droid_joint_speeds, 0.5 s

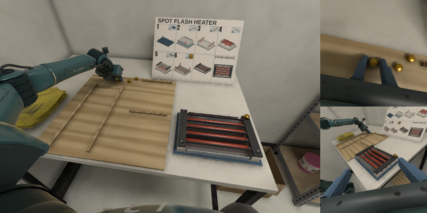R joints 17 33 17 109 -78 93 -47, 435 -244 196, 29 91 -31, 95 -30 0, 110. L joints 68 57 -75 58 -109 46 22, 634 530 24, 56 15 -81, 27 -96 2, 29. Torso joints 338. Base. Camera 104 35 472, 66 31 -68, 43 -90 0

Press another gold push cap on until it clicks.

[0.00, 0.00, 0.00, 0.00, 0.00, 0.00, 0.00, 0.00, 0.02, 0.01, 0.00, 0.02, -0.01, 0.02, 0.02, 1.00, 0.000, 0.000, 0.000, 0.000]
